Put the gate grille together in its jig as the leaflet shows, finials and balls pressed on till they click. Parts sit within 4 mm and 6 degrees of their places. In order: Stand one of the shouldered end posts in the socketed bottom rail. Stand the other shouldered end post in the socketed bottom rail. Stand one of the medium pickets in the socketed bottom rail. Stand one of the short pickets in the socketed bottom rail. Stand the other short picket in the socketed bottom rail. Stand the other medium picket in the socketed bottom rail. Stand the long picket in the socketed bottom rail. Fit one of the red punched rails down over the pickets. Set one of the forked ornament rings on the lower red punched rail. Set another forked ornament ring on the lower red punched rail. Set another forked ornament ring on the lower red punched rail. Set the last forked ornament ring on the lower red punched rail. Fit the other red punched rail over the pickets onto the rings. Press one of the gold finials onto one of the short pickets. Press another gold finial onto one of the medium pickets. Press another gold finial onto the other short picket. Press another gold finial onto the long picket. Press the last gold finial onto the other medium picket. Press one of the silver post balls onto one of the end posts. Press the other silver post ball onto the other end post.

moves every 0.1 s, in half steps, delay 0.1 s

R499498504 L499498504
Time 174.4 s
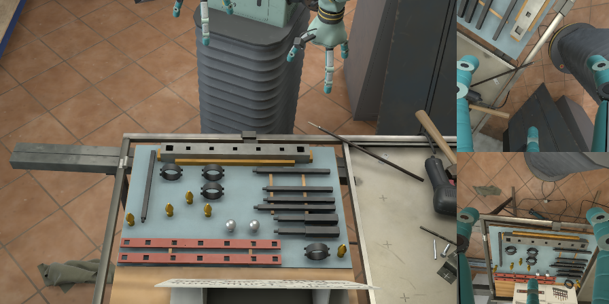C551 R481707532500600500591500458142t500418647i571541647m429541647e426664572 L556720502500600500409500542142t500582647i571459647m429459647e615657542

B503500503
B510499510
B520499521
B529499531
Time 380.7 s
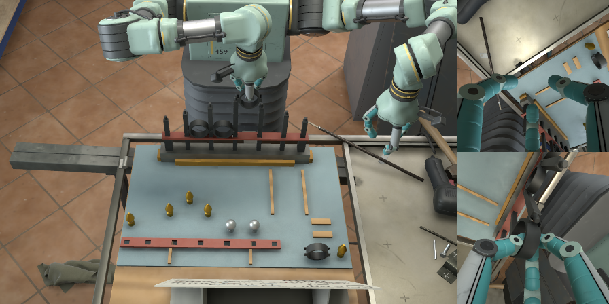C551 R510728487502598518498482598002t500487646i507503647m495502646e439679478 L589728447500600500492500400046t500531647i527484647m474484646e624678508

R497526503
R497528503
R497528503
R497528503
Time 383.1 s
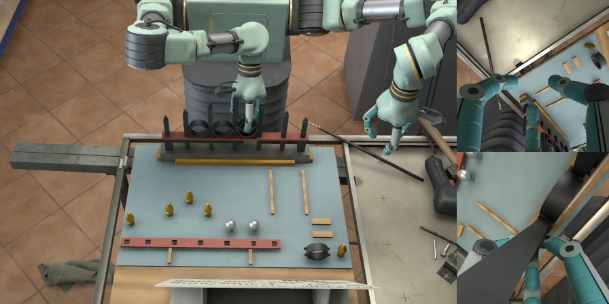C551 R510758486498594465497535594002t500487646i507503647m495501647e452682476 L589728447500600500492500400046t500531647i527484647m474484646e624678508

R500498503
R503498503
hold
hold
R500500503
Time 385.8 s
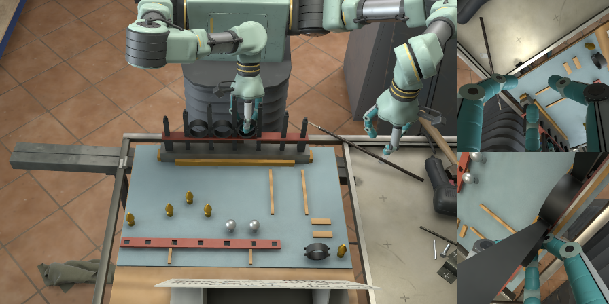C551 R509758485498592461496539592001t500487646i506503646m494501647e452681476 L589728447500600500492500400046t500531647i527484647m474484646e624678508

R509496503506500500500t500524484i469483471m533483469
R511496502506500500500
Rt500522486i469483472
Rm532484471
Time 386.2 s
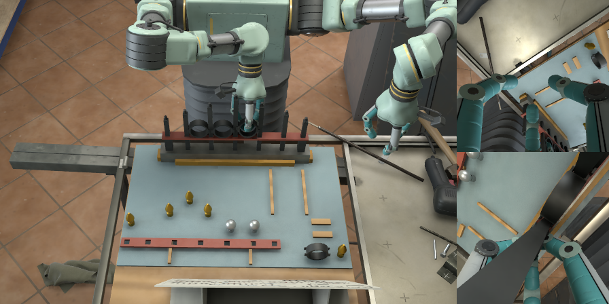C551 R510759485498594465497535594000t500491644i505502645m496501646e452682476 L589728447500600500492500400046t500531647i527484647m474484646e624678508

R504500504
R502502504
R502504504
Rt500521486i470484473m531484471
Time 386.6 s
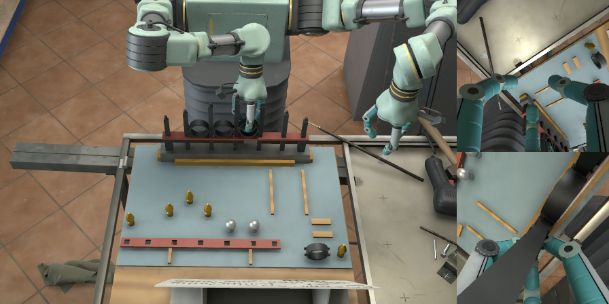C551 R511759485498594465497535594000t500491644i505501645m496500646e453683476 L589728447500600500492500400046t500531647i527484647m474484646e624678508

Rt500511492i480491483m520490482
R500500503t500493500i503504497m497504496
Rt500480502i519513501m480514500
Rt500478503i523515502m477516501
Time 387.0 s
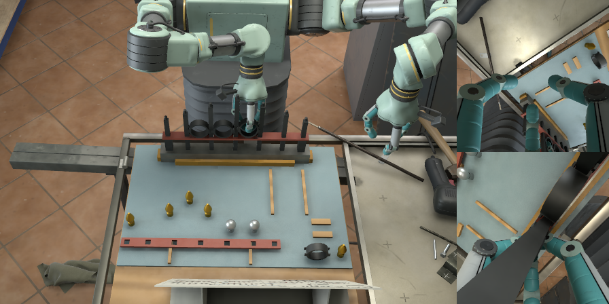C551 R511760485498594465497535594006t500485644i508504643m492503643e453683476 L589728447500600500492500400046t500531647i527484647m474484646e624678508

Rt500482503i519512503m480513503
Rt500493501
Rt500499500
Rt500501500m499500501
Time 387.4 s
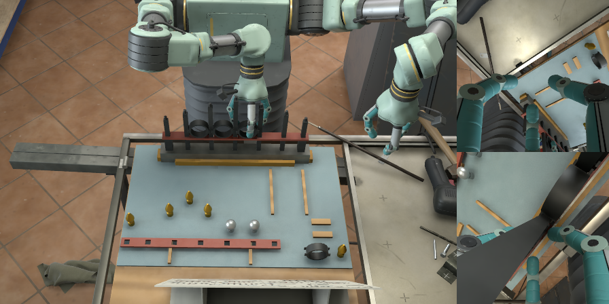C551 R511760485498593465496535593047t500468647i527516646m473516646e453683476 L589728447500600500492500400046t500531647i527484647m474484646e624678508

R497498506
hold
hold
hold
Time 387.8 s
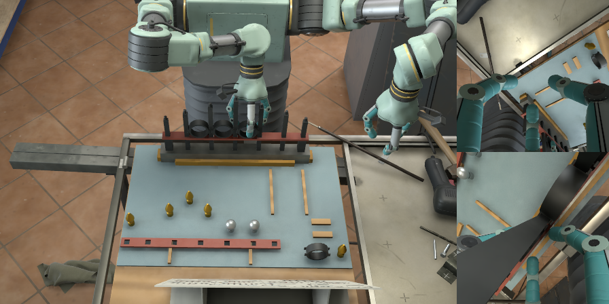C551 R511760486498593465497535593047t500469647i527516646m473515647e453683476 L589728447500600500492500400046t500531647i527484647m474484646e624678508

hold
R497484503 L484512488t500498500i497502499m501502500
R497468503 L469528471500498500500t500494498i492505497m507505498
R497440503 L449548449t500498500i497502499m502502500
R499416501 L436562434500496500500t500494499i492504498m507504498
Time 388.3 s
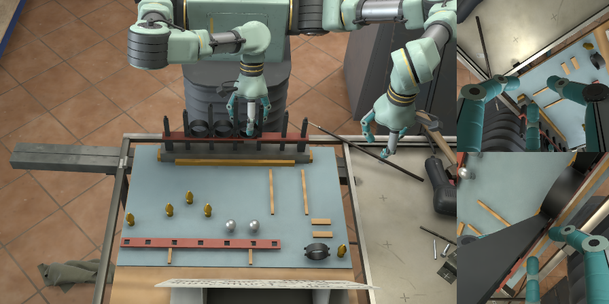C551 R511756486498593465496535593047t500469647i527516646m473515647e452681477 L586732444500600500492500400036t500527646i522487645m478487645e622679504

R497394500 L426572424t500502501i504498501m497498501
R496380502 L423578422499496499500m497498501
R489376503 L421578420499496499500i505497502
R477382504501500499500 L421578420
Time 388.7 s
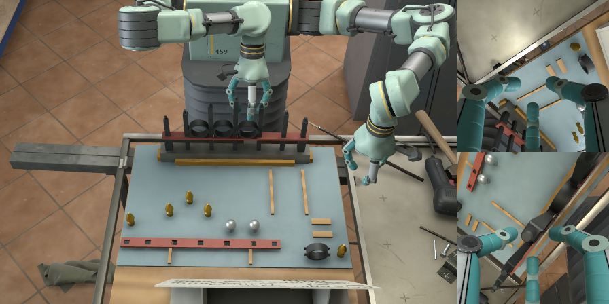C551 R511739486498593464497535593047t500469647i527516646m473515647e448670483 L574744431500600501494501400041t500529646i524486646m476486646e611684490

R449400502504502498500 L420578419499496501500
R421420497507504498500 L421580417499496501500
R391438493510504498500 L421580417
R372452492513504498500 L423576422499496499500
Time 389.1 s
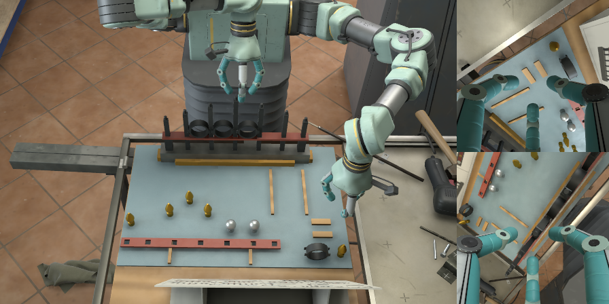C551 R501724485498595467498533595047t500469647i527516646m473515647e434663489 L562757417500600501496501400042t500529646i525485647m475486646e597692478

R363464491513506498500 L433566434499496499500
R358474493513506498500 L446552446
R358486493513506498500 L465532467
R360496494511506500500
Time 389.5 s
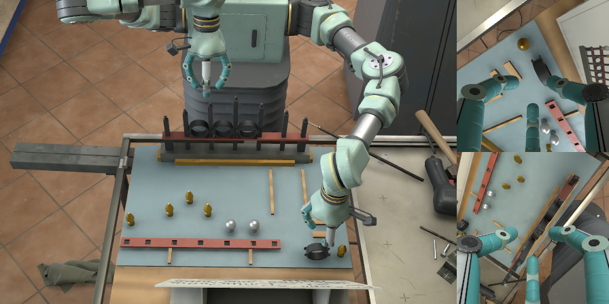C551 R478720483499597474501526597047t500469647i527516646m473515647e410666496 L552767407500600501498501400042t500529646i525485647m475486646e584700470

R360504494511506500500
R360506491511506500500
R360508491511506500500
R358508490513506498500
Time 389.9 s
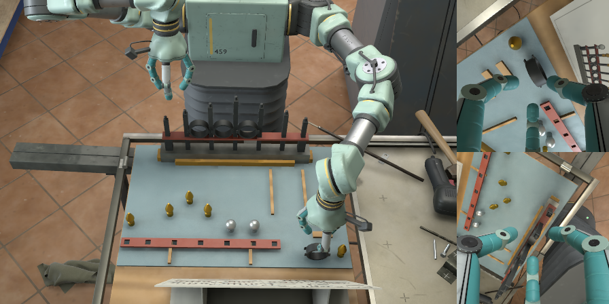C551 R456721482499598481505519598047t500469647i527516646m473515647e389674508 L551767406500600500498500400042t500529646i525485647m475486646e583701469

R357510492511506500500
R358510490511506500500
R361514493511506500500
R363518491511506500500
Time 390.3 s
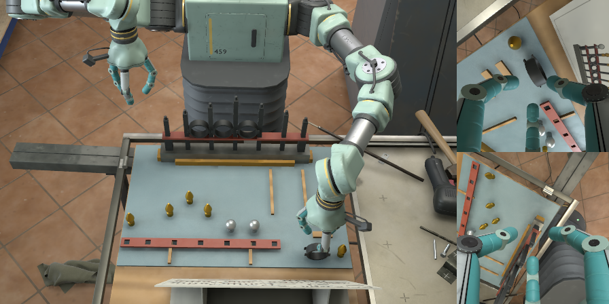C551 R433723480500599487508513599047t500469647i527516646m473515647e374683522 L551767406500600500498500400042t500529646i525485647m475486646e583701469

R365528491513506501500
R367538493513506501500
R370546493513506501500
R375548492510506501500
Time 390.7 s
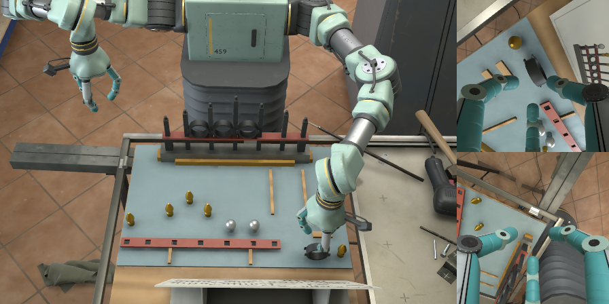C551 R411728479501600495511505599047t500469647i527516646m473515647e366691532 L551767406500600500498500400042t500529646i525485647m475486646e582701469

R391544493510504501500
R411536496507504501500
R445522497
R473508499
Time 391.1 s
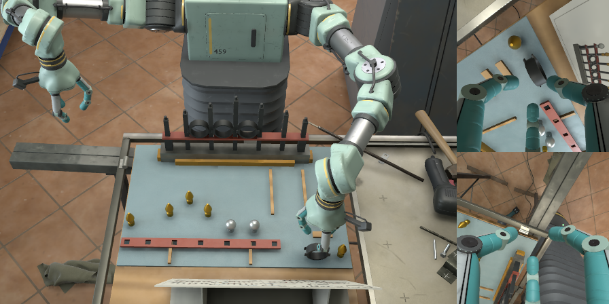C551 R395735478501600499514500599047t500469647i527516646m473515647e363697538 L551767406500600500498500400042t500529646i525485647m475486646e582701469

hold
R501496501500500503500
hold
hold
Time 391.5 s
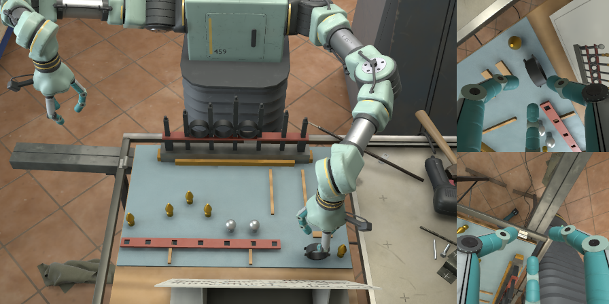C551 R394736478500600500514500599047t500469647i527516646m473515647e363697538 L551767406500600500498500400042t500529646i525485647m475486646e583701469

hold
hold
R506496503 L504498504
L506498505
hold
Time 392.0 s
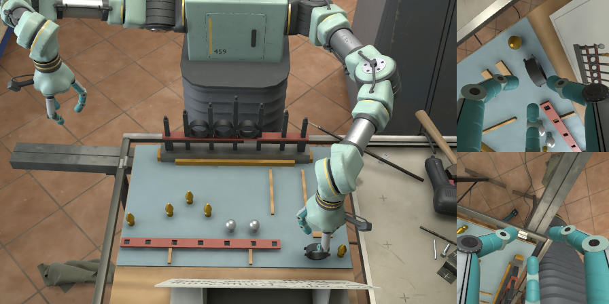C551 R394736478500600500514500599047t500469647i527516646m473515647e363697538 L551767406500600500498500400042t500529646i525485647m475486646e583701470

R504496501
hold
R503496503
hold
L503500503
L502510504
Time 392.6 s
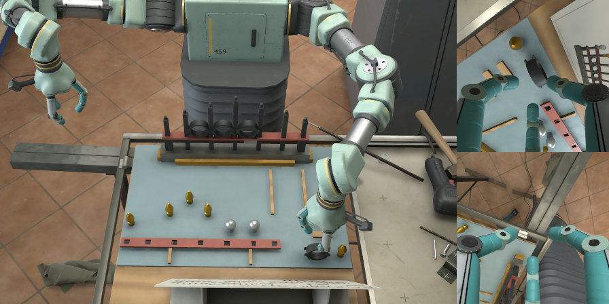C551 R394736478500600500514500599047t500469647i527516646m473515647e363697538 L551767406500600500498500400042t500529646i525485647m475486646e583701470

L500524503
L500538503499500501500
L501544501
L502546504
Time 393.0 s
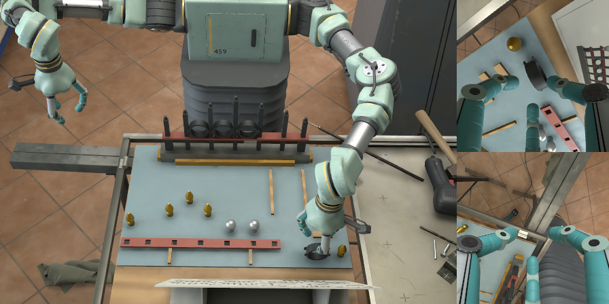C551 R394736478500600500514500599047t500469647i527516646m473515647e363697538 L551773406500600500498500400042t500529646i525485647m475486646e583704469

L503542503
L502536504
L502528504
hold
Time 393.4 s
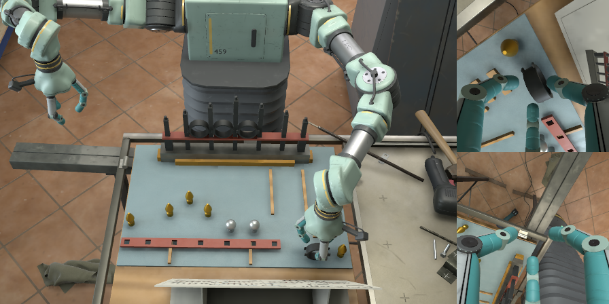C551 R394736478500600500514500599047t500469647i527516646m473515647e363697538 L551779406500600500498500400042t500529646i525485647m475486646e584708469

hold
L503500503
Lt500495500i495503500m504502500
hold
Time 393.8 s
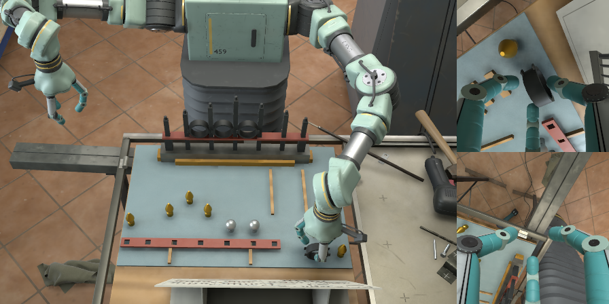C551 R394736478500600500514500599047t500469647i527516646m473515647e363697538 L551780406500600500498500400041t500528646i525486647m475486646e584708469

L501498501m504502500
Lt500495500i495503500m504502500
Lt500495500i495503500m504502500
Li495503500m504502500
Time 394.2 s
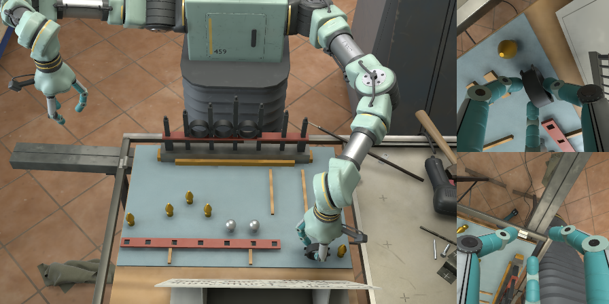C551 R394736478500600500514500599047t500469647i527516646m473515647e363697538 L551780406500600500498500400028t500522646i518489647m480488646e584708469

Lt500495500i495503500m504502500
Lt500495500i495503500m504503500
Li495503499m504503500
Lt500495500i495503499m504503500
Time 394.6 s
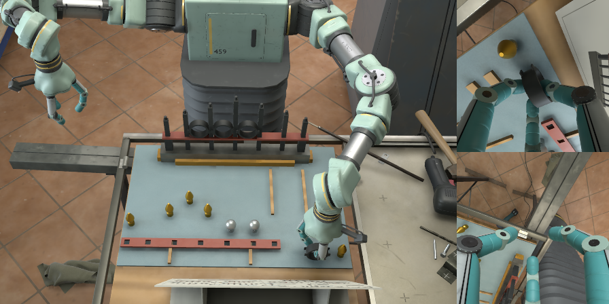C551 R394736478500600500514500599047t500469647i527516646m473515647e363697538 L551780406500600500498500400016t500516647i513492647m485491647e584708469

Lt500495500i495503500m504502500
Lt500499500m504502500
Lt500501500i496503500m504503500
Li495504500m504503500
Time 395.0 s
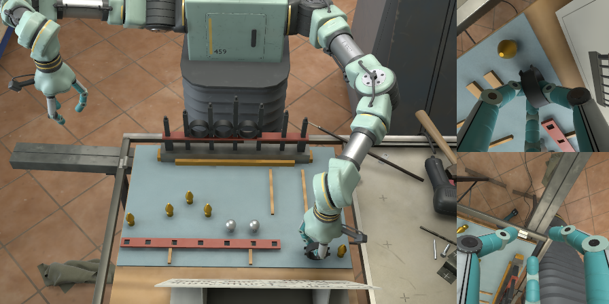C551 R394736478500600500514500599047t500469647i527516646m473515647e363697538 L551780406500600500498500400009t500515647i509494647m489493647e584708469

Li495504500m505503500
Li496503499m505503499
Lm505503500
Lt500497499i496503498m503502498
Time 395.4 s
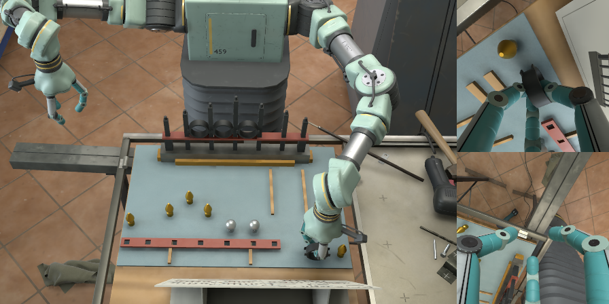C551 R394736478500600500514500599047t500469647i527516646m473515647e363697538 L551780406500600500498500400005t500516647i506497648m492495647e584708469

Lt500495498i494504496m505503497
hold
Lt500496498i493503496
Li494502497
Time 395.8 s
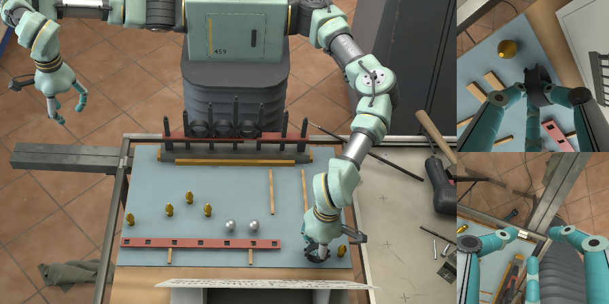C551 R394736478500600500514500599047t500469647i527516646m473515647e363697538 L551780406500600500498500400001t500513646i505499647m492497647e584708469

hold
hold
L503484503
L503468503
L502440504
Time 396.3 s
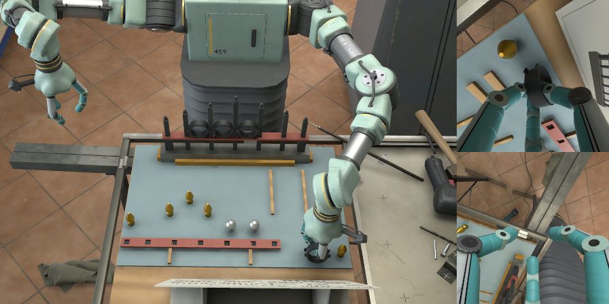C551 R394736478500600500514500599047t500469647i527516646m473515647e363697538 L551780406500600500498500400001t500512646i505499647m492497647e584708469

L500420511
L494404530
L487402551500498500500
L477410580
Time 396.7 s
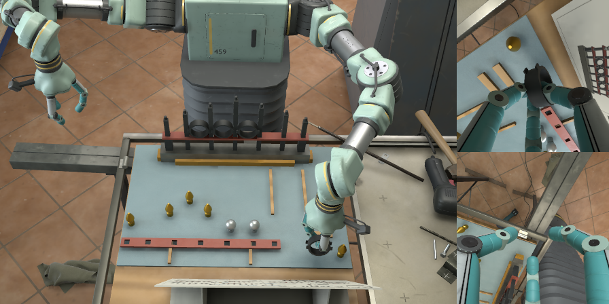C551 R394736477500600500514500599047t500469647i527516646m473515647e363697538 L551768408500600500498500400001t500512646i505499647m492497647e586699471

L472422603497498500500
L465430618497498500500
L464434626
L463436627500496500500
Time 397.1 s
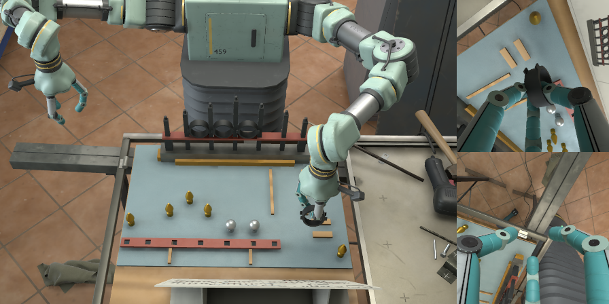C551 R394736478500600500514500599047t500469647i527516646m473515647e363697538 L546755423500600498499498400001t500512646i505499647m492497647e595689478

L464436628500496500500
L463436630
L463436630500498500500
L463436630500498500500
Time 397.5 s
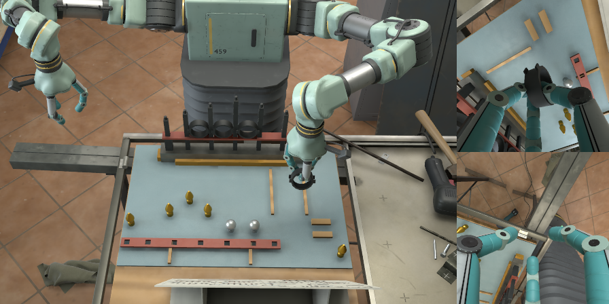C551 R394736478500600500514500599047t500469647i527516646m473515647e363697538 L540745443501600497501497400001t500512646i505499647m492497647e600682484

L463436627499498499500
L463436627e495450526
L463436627499498499500e489450526
L464438626500498500500e485450524
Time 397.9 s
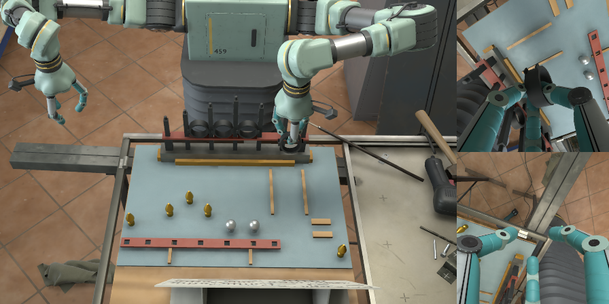C551 R394735478500600500514500599047t500469647i527516646m473515647e363697538 L533736464501600496502496400001t500512646i505499647m492497647e600674488

L465440621
L472452603507498501500
L477464580513498501500
L487484548521498501500
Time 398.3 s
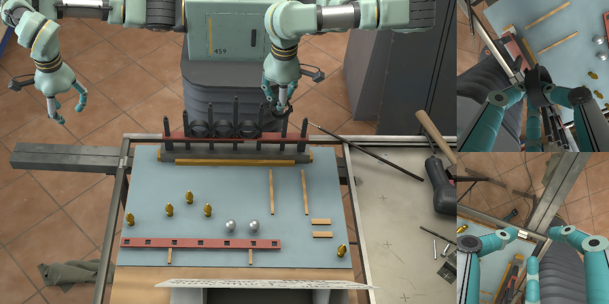C551 R394735478500600500514500599047t500469647i527516646m473515647e363697537 L528727482501600496503496400001t500512646i505499647m492497647e597668491

L494498521526498502500
L500508506528500502500
L501510499523500502500
L503506500516500501500
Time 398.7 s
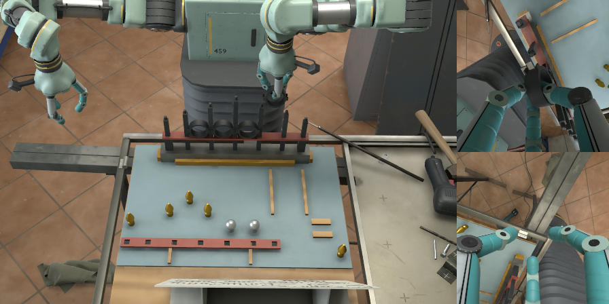C551 R394736477500600500514500599047t500469647i527516646m473515647e363697537 L526727486501600510504510401001t500512646i505499647m492497647e596670489

hold
L502498504
L502498504
hold
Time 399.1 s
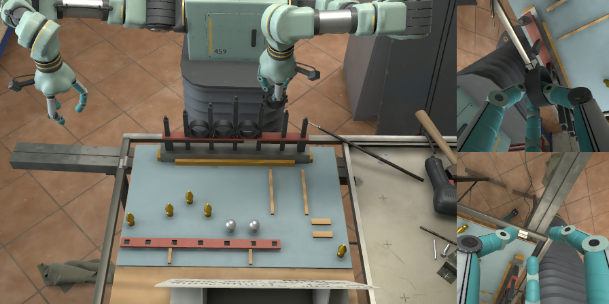C551 R394736478500600500514500599047t500469647i527516646m473515647e363697538 L526727486501599514504514401001t500512646i505499647m492497647e596671488

hold
hold
hold
L504498501
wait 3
L503502503
L502506504
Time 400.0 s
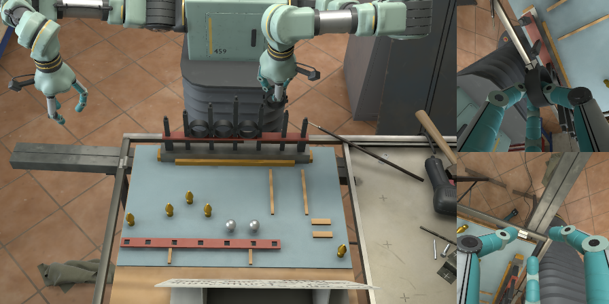C551 R394736478500600500514500599047t500469647i527516646m473515647e363697537 L527728486501599514504514401001t500512646i505499647m492497647e596671488

L503512506
L502516507
L503520506
L503524506
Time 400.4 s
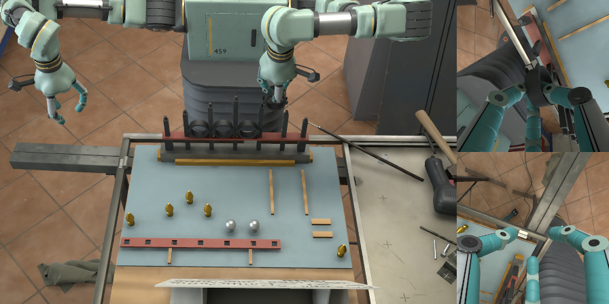C551 R394736478500600500514500599047t500469647i527516646m473515647e363697537 L527730486501599514504514401001t500512646i505499647m492497647e596673487

L503526503
L503528503
L503528503
L502526504
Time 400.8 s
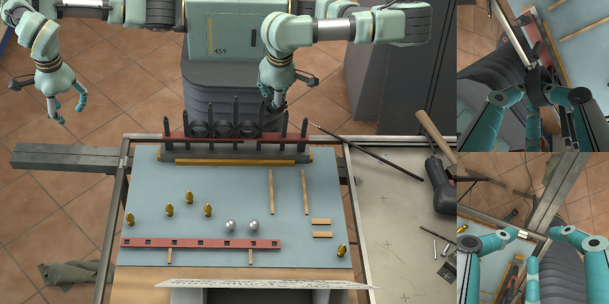C551 R394736478500600500514500599047t500469647i527516646m473515647e363697537 L527734486501599514504514401001t500512646i505499647m492497647e597675485

L502526504
L502526504
L503528503
L503528503
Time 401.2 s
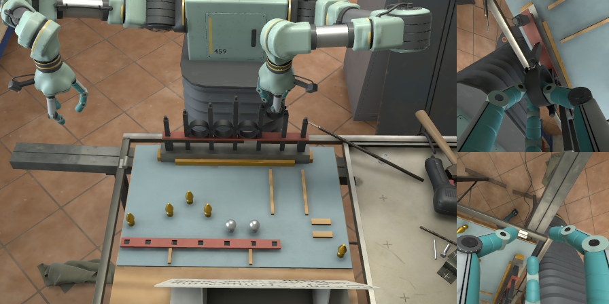C551 R394736478500600500514500599047t500469647i527516646m473515647e363697538 L527739487501599514504514401001t500512646i505499647m492497647e597678484

L503530503
L501530501
L501532501499502501500
L501534501
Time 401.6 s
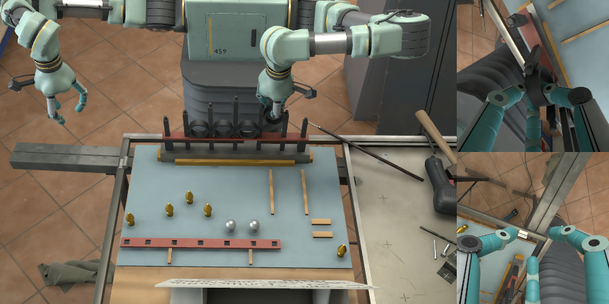C551 R394736478500600500514500599047t500469647i527516646m473515647e363697538 L527744487501599514504514401001t500512646i505499647m492497647e597681482

L503536503
L504536504
L503536506
L502532507
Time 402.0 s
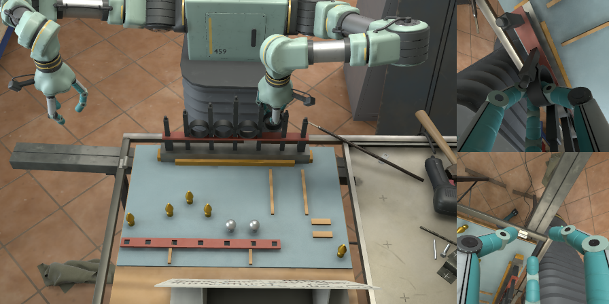C551 R394736478500600500514500599047t500469647i527516646m473515647e363697538 L527750487500599514503514401001t500512646i505499647m492497647e597685480

L502528507
L503522506
L502514504
L503506503
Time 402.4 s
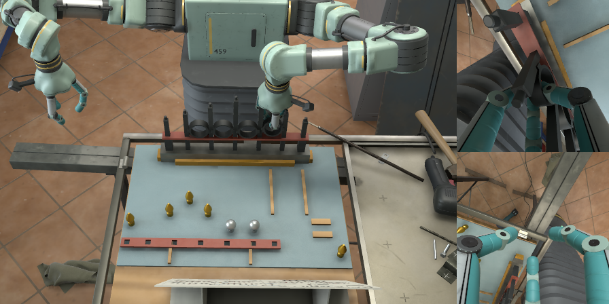C551 R394736478500600500514500599047t500469647i527516646m473515647e363697538 L527755487500599514503514401001t500512646i505499647m492497647e596687479

hold
hold
hold
L503502503t500492497i486507492m512506493
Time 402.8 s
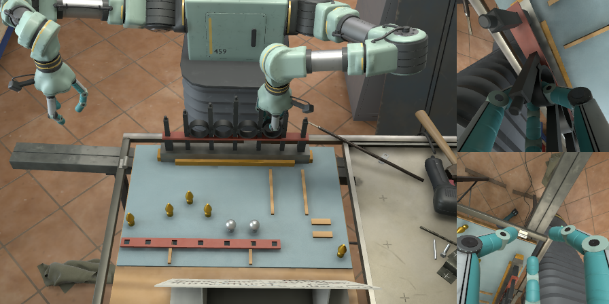C551 R394736478500600500514500599047t500469647i527516646m473515647e363697538 L527756487500599514503514401001t500512646i505499647m492497647e596688479

L503506503t500488494i482509487m517509488
Lt500496497i491504493m509504493
Lt500510500i509493499m493494499
Lt500519502i521486501m481487501
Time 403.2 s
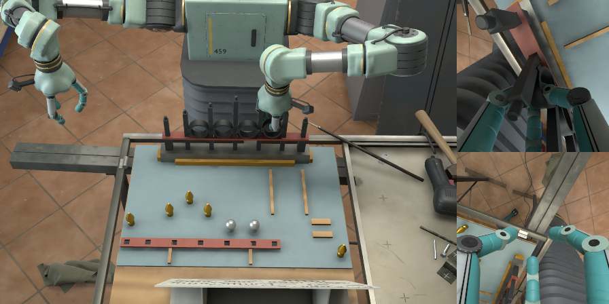C551 R394736478500600500514500599047t500469647i527516646m473515647e363697538 L527757487500599514503514401001t500512644i505499645m492498645e596688479

Lt500520502i522485501m481487501
Lt500513502m485491502
Lt500505500
hold
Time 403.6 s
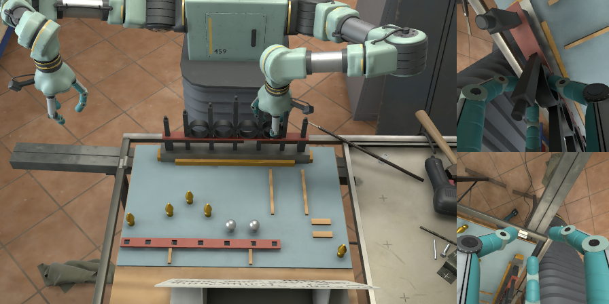C551 R394736478500600500514500599047t500469647i527516646m473515647e363697538 L527757487500599514503514401044t500531647i526485646m474486647e596688479

L501498501m499499500
L501498496
L502498489
L502498489
hold
